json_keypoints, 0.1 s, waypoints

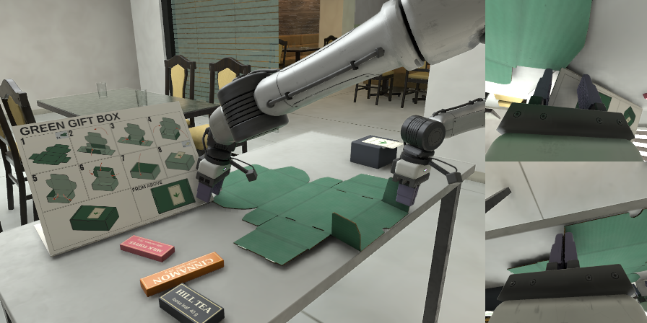R 366 -51 37, 6 11 -99, -29 95 9, 2. L 669 359 36, 23 20 -95, -61 79 2, 45. Base. Camera -226 707 458, 84 -43 -33, -46 -89 -3
{"right": {"points": [359.0, -64.4, 156.2, 369.0, -61.8, 36.1, 362.4, -40.5, 38.1]}, "left": {"points": [641.3, 335.1, 150.6, 649.1, 384.7, 36.9, 688.4, 333.6, 35.6]}, "base": [0.0, 0.0, 0.000]}

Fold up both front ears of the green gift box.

{"right": {"points": [339.7, -61.6, 151.8, 346.2, -64.4, 31.5, 340.5, -42.4, 32.8]}, "left": {"points": [642.3, 346.6, 146.8, 650.4, 394.1, 32.5, 690.2, 345.1, 32.4]}, "base": [0.1, -0.4, 0.000]}
